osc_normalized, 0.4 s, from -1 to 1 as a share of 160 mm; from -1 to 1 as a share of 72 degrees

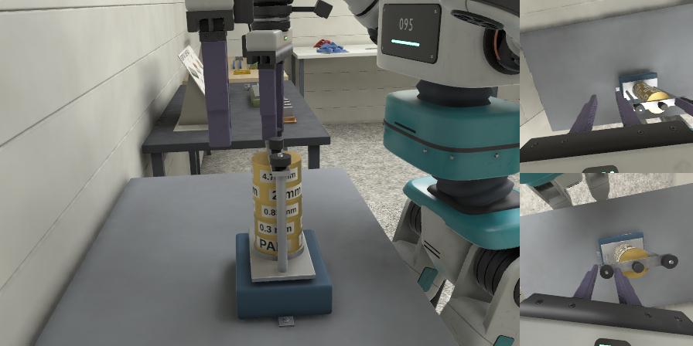R 413 45 262, 0 0 -100, 47 88 0, 40. L 534 269 327, 0 0 -100, -18 -98 0, 44. Base. Camera 612 837 473, -20 -92 -34, -97 23 -4

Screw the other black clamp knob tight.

[0.001, -0.001, 0.003, -0.001, 0.000, 0.636, 0.37, 0.000, 0.000, 0.000, 0.000, 0.000, 0.000, 0.31, 0.000, 0.000, 0.000]
